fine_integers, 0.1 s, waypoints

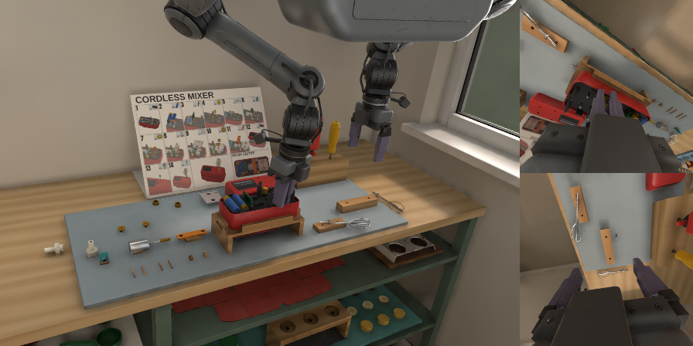R 254 -257 200, 0 0 -100, 100 5 0, 94. L 189 28 130, 12 6 -99, -41 91 0, 10. Base. Camera -599 491 642, 80 -41 -44, -42 -91 7
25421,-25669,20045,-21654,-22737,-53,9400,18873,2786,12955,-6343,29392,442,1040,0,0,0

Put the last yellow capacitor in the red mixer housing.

25501,-25720,20056,-21847,-22564,54,9400,18829,2702,12741,-6329,29370,358,640,15,11,-1
